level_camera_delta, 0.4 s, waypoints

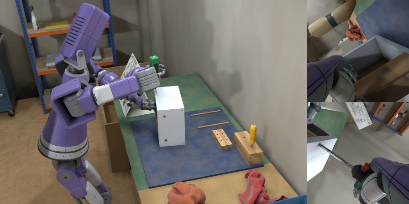R 6 793 1736, 96 7 27, -27 6 96, 0, tips 16 46 120, 20 59 121, 5 48 123, -12 60 122. L -48 988 1726, 100 8 -1, 1 -1 100, 34, tips 14 -21 124, 18 -70 125, 4 -70 124, -13 -70 121. Base. Camera 1999, -3 49 87, 100 6 0

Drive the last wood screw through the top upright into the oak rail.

R500501499500501500500t503536476i500494498m500487494r500500500 L502499500499492500485t507446472i502529489m500514495r501505499 B500500500
